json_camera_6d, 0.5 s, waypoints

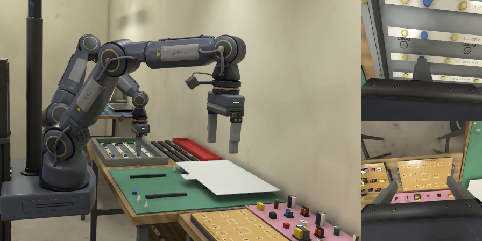R 101 54 1028, -6 99 15, -35 -16 92, 110. L -187 129 1864, -6 99 15, -34 -16 93, 0. Base. Camera 465, 6 -99 -15
{"right": {"position": [0.101, 0.054, 1.028], "rotation": [-0.936, 0.001, -0.353, -0.348, -0.165, 0.923], "gripper": 0.110}, "left": {"position": [-0.187, 0.129, 1.864], "rotation": [-0.939, -0.002, -0.345, -0.340, -0.161, 0.926], "gripper": 0.000}, "base": [0.000, 0.000, 0.000]}

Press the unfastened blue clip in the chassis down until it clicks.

{"right": {"position": [0.101, 0.054, 1.028], "rotation": [-0.936, 0.002, -0.353, -0.348, -0.164, 0.923], "gripper": 0.110}, "left": {"position": [-0.188, 0.136, 1.865], "rotation": [-0.938, -0.002, -0.345, -0.341, -0.161, 0.926], "gripper": 0.000}, "base": [0.000, 0.000, 0.000]}
